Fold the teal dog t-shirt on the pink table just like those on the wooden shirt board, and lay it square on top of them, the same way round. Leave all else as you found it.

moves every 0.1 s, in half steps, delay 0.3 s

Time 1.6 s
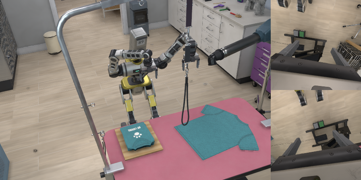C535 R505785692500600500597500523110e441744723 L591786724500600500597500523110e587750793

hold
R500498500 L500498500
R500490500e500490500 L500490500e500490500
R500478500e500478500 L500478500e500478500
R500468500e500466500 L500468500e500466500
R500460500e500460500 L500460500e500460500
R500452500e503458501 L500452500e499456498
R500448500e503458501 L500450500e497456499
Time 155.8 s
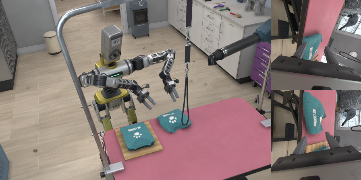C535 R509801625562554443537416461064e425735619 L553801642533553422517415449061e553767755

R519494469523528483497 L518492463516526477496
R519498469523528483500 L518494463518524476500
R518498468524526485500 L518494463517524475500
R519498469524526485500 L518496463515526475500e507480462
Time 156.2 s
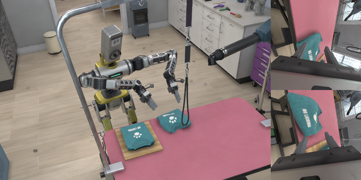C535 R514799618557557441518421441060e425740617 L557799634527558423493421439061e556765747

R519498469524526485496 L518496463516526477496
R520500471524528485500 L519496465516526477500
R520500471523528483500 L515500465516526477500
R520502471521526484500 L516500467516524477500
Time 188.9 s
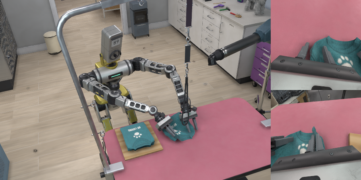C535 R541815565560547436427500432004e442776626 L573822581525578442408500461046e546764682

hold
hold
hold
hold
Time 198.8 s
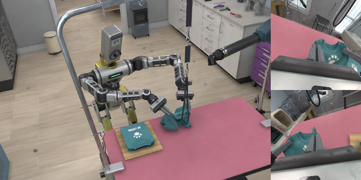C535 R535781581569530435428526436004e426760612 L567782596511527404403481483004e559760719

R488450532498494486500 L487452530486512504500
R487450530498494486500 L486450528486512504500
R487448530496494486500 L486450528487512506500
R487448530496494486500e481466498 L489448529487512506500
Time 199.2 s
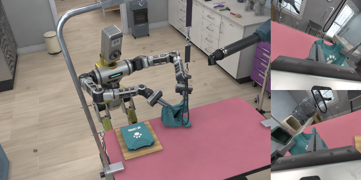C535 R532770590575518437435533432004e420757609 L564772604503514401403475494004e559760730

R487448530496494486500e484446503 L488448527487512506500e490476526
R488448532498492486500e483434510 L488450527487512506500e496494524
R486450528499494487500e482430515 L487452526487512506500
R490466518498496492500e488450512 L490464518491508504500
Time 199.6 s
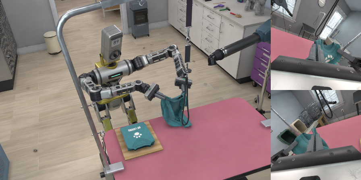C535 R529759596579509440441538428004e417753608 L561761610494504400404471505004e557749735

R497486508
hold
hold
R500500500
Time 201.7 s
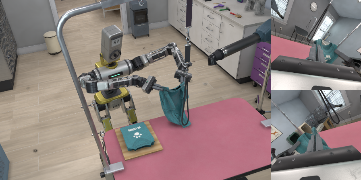C535 R526745601583500444449542425004e412738611 L559746614484494401407468517004e555745740

R487430495498496492500 L488432492495508502500e499486483
R486432493498496495500 L487432491495506502500e498486481
R484432490498496495500 L485432487495506502500e498486477
R483432486499498494500 L484434483495506504500e496484473
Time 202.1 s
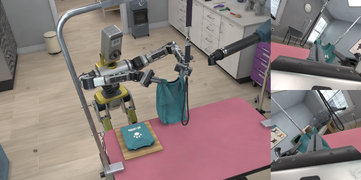C535 R524729601584493446453544423004e408732612 L556731613477489403410466526004e554742737

R483434481499498494500 L483434481495506504500e497484469
R483440481498498495500 L483440481495506502500e495482469
R488462488498498496500 L490462487496504502500e496486477
L496486495e498494492
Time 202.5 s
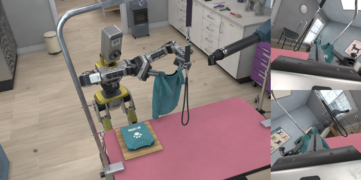C535 R521715599585489448457545422004e404727614 L553716611472485405412465531004e554739732

hold
L501500502500500500500
R500500500 L500500500
hold
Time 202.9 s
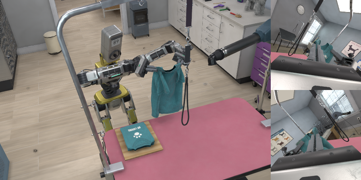C535 R518706596585487449459545421004e401725615 L551708608470482406413464535004e553736728

hold
hold
hold
hold
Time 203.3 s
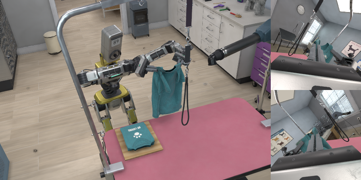C535 R518707596585487449459545421004e401725614 L551708608470482406413465535004e553736728

hold
hold
hold
hold
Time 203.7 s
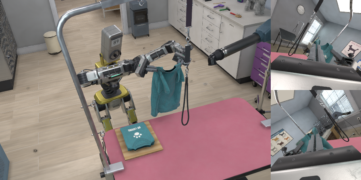C535 R518707596585487449459545421004e401725614 L551708608470482406413465535004e553736728

hold
hold
hold
hold
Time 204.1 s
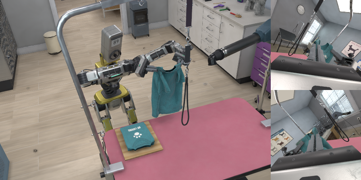C535 R518707596585487449459545421004e401725614 L551708608470482406413465535004e553736728

hold
hold
hold
hold
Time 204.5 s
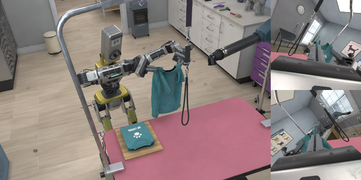C535 R518707596585487449459545421004e401725614 L551708608470482406413465535004e553736728

hold
hold
hold
hold
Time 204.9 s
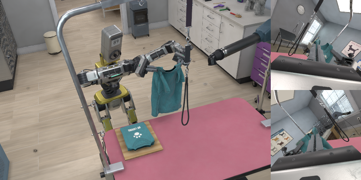C535 R518707596585487449459545421004e401725614 L551708608470482406413465535004e553736728

hold
hold
hold
hold
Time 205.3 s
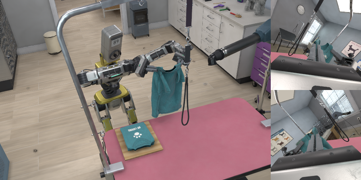C535 R518707596585487449459545421004e401725614 L551708608470482406413465535004e553736728

hold
hold
hold
hold
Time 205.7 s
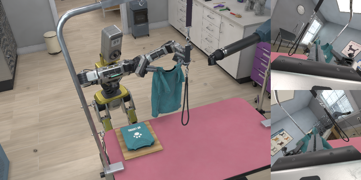C535 R518707596585487449459545421004e401725614 L551708608470482406413465535004e553736728

R477494484498500501500 L477496484497500499500
R454490466 L454490466497500497500
R441488457497500499500 L440488455497500497500
R444490455496500500500e447506489 L443488458495498498500
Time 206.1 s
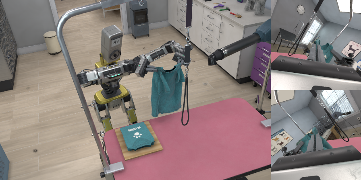C535 R518707596585487449459545421004e401725614 L551708608470482406413465535004e553736728

R450490459496500500500e449502495 L450492459492498497500
R451488461496502500500 L451490461
R450490459 L452492458495498498500
R452492458496500500500 L453490460494498496500
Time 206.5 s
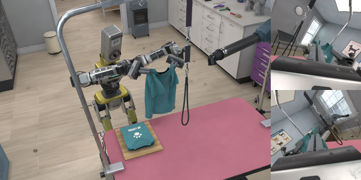C535 R506704587585486449459542420004e391726612 L539706599470479407412468535004e552735721

R458494460496500500500e462508498 L458494460494498496500
R461496458496502500500e467506500 L460494461493500499500
R464494459495502498500e471508500 L464498459493500499500
R467498460 L468498459494498496500
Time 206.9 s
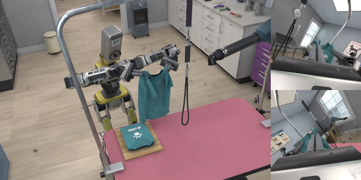C535 R496702579584484448458540419004e381728611 L529704590471476407411471536004e552736712

R468498459495500498500 L468498459
R471498460495500498500 L469498461495500498500
R473500460493500499500 L471500460495500498500
R473500460493500499500e486526489 L475502459495498498500
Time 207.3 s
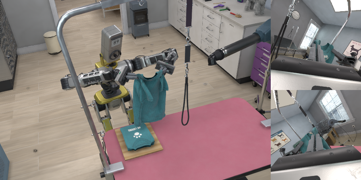C535 R489702570584482448457538418004e374730611 L521703581471473408410475536004e550739701

R473500460492500497500e489532485 L474500461495498498500
R473500460494500496500e492532486 L475502459
R476500458492500497500e495528489 L477500460495498498500
R477500460493500499500e498526490 L477500460
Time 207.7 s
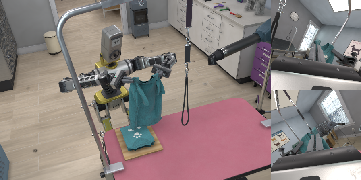C535 R483701562583478449457534416004e371734609 L515703573471470409410477536004e547742691

R479500459493502499500 L479502459497500497500
R479500459492502497500 L479500459495500498500
R482502460492500497500 L482500460495498498500
R484502459495500498500 L484504459495498498500
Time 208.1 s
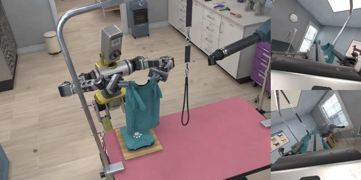C535 R477702553583475450458531415004e369740607 L510704564472468410409479536004e542745681

R486502460495500498500 L486500460
R489502461492500497500 L488502459497500499500
R491504460492500497500 L491502460495498498500
R493502461493500499500 L492504462495498498500
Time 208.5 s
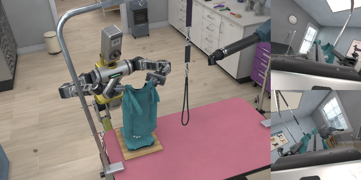C535 R474702544582471451458527414004e370742606 L506704555472465411409482536004e535747672

R496500477 L496504477
R499500494 L499500494
hold
R500500500
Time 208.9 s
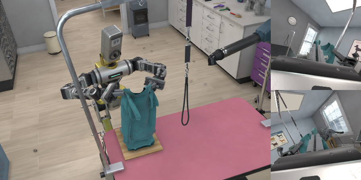C535 R472703536582467452458523412004e373743605 L504704547472463411408484536004e525749664

hold
hold
hold
hold
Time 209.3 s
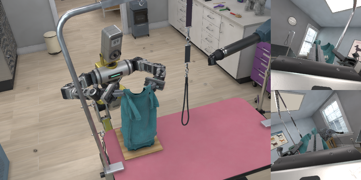C535 R472703535582467452458523412004e373743605 L504704547472463411408484536004e524749663

hold
hold
hold
hold
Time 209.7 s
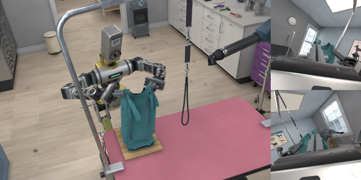C535 R472703535582467452458523412004e373743605 L504704547472463411408484536004e524749663

hold
hold
hold
hold
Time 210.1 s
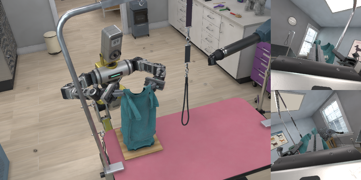C535 R472703535582467452458523412004e373743605 L504704547472463411408484536004e524749663

hold
hold
hold
hold
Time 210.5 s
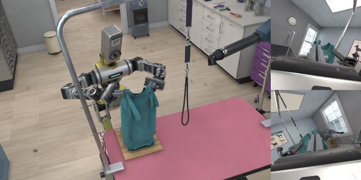C535 R472703535582467452458523412004e373743605 L504704547472463411408484536004e524749663

hold
hold
hold
hold
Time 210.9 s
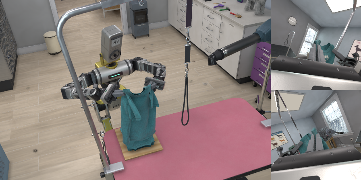C535 R472703535582467452458523412004e373743605 L504704547472463411408484536004e524749663

hold
hold
hold
hold
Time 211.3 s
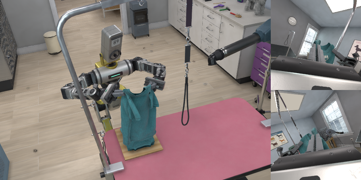C535 R472703535582467452458523412004e373743605 L504704547472463411408484536004e524749663

hold
hold
hold
hold
R501500488499506503500 L501502488502498499500
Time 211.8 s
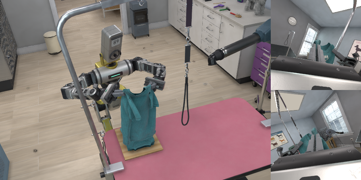C535 R472703535582467452458523412004e373743605 L504704547472463411408484536004e524749663

R505502478500510504500 L504504476505494498500
R505504473498510505500 L503506472508492498500
R504508476499512507500 L504506476506492499500
R503508479499512507500 L504508480506492499500
R505510482499512507500 L505508482506492499500
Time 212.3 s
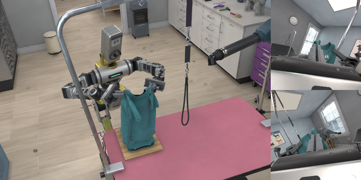C535 R472703532580469448453522414004e375742605 L505705544474465410407484533004e521748662

R503512483498512505500 L504508485506492499500
R500514487500512504500 L503512488506492499500
R502514490500508504500 L502514490505494498500
R504516494500506504500 L502516495
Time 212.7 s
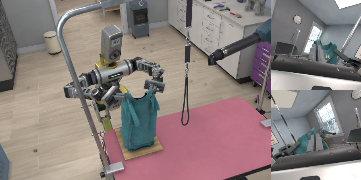C535 R473705528577472442445519419004e378741605 L506707539479470407405483527004e515745660

R504520494500504504500e504520494 L502520495502500499500
R502524495502504504500e501526493 L502524495503498501500
R501526497501504502500e498528492 L500526496
R500524500501504502500e498532492 L500526500
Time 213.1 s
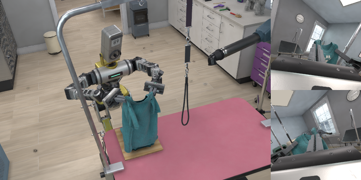C535 R474708526574475438440517422004e379743604 L506710538482473406404484523004e513744659

R496526511503500501500 L500526509501502502500
R493528523504496500500 L494528520501506502500
R487526534504494498500 L488528536499506503500
R487528543505492498500 L486530546499506503500
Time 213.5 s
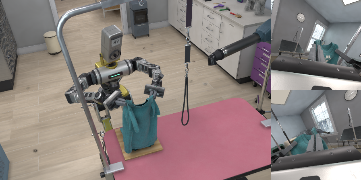C535 R474714526573477435438517424004e379749602 L506715537483474405404483522004e515747659

R486532546507492497500 L487530548500508504500
R487534548507490497500 L484530547500510504500
R487536548507490497500 L483534545501510506500
R486536546508490494500 L486538546501510506500
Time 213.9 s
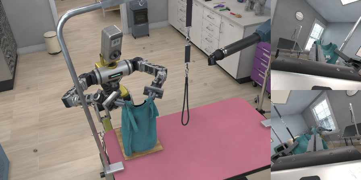C535 R471720533575478438442521422004e373757602 L504722545479473406405481526004e527755664

R486538546508488494500 L486538546501510506500
R488538545507488497500e474552510 L486538546502510505500
R488536547507492497500e478550510 L486538546502508504500
R488538547507494497500e479546512 L488538545502506504500
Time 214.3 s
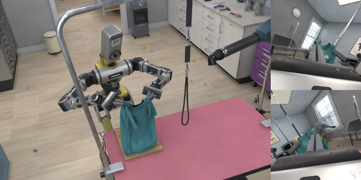C535 R468727544579479442448528419004e365765603 L501729555474473407408476533004e536763671

R486538546507494497500e476542515 L486538546501506502500e520546528
R486538546507494497500e479546516 L486536546501506502500
R488538545505494498500e481546517 L487538543502504504500
R489538544506494499500e482546519 L487538543502504504500
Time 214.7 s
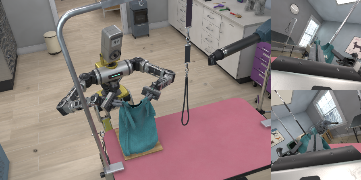C535 R465735554582480446454533418004e359775605 L498737565470473408411473537004e542772677

R489538543508494498500e485546520 L487538543502504504500
R487536543507494497500e486546522 L487536543501504502500
R489534543505494498500e488546523 L488536541501504502500
R490534540504496500500e491544524 L488532541502504504500
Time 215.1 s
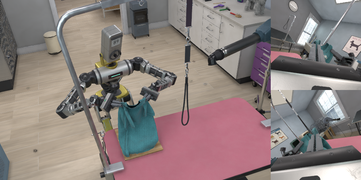C535 R462744563583482448457538418004e355785609 L495745575468474409413471539004e546781684

R490534540504498500500e494544525 L488534541503502503500
R490534540506498499500e495544527 L489534538503502503500
R489532538506498499500e497544528 L489534538
R491532537504498500500e498544529 L488532536503502501500
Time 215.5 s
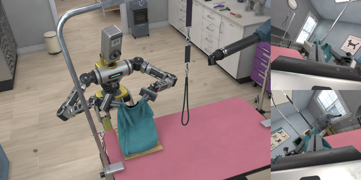C535 R460751572585483450460542418004e352795614 L493753584466474410415468541004e547789691

R491532537504498500500e499544531 L490532535503502503500
R491528533504498500500e499540531 L491528533
R494518520 L494518520501502502500
R499506507
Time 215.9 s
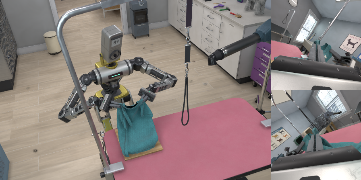C535 R458758580585485450461545419004e351804620 L490760592466476409415466541004e548795697

R500500500502500499500 L500500500
R502500499
hold
R500500500
